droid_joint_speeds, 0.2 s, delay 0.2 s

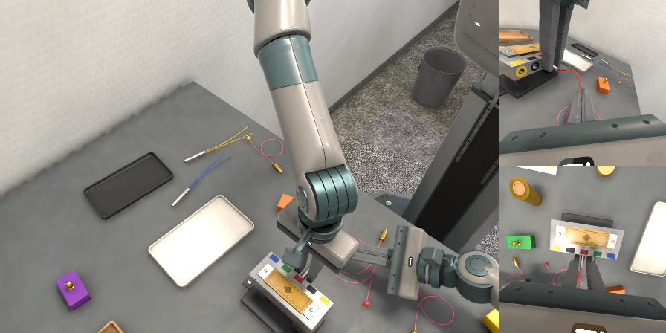R joints 90 -4 -118 78 -84 62 60, 585 108 82, 0 0 -100, 34 -94 0, 17. L joints 38 53 -91 118 139 20 116, 490 81 50, 55 -75 -37, -60 -67 44, 0. Torso joints 797. Base. Camera 830 351 797, -29 -57 -77, -89 45 0

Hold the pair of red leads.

[0.05, 0.07, -0.05, 0.34, -0.12, -0.06, 0.28, 0.87, 0.00, 0.00, 0.00, 0.00, 0.00, 0.00, 0.00, 1.00, 0.000, 0.000, 0.000, 0.00]
